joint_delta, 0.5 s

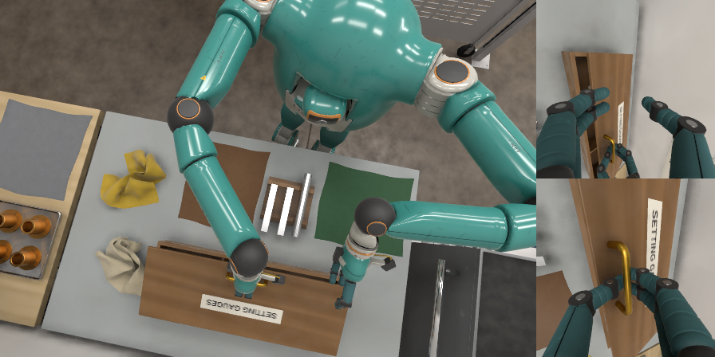R joints 108 25 -79 58 85 -74 43, 634 37 1010, 34 9 -93, 90 24 35, 0, tips 0 -6 144, 12 4 146, -12 4 146. L joints 111 74 -86 122 -119 80 92, 545 233 1089, 68 19 -70, 68 18 71, 44, tips 0 31 145, 12 -30 146, -12 -30 146. Torso joints 468. Base. Camera 493 23 1804, -15 -7 -99, -45 89 0

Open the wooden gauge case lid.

R514476514431511491456500t500506497i500494497m500493497 L468488468553408509578501t500500500i500500500m500500500 T502 B500500500
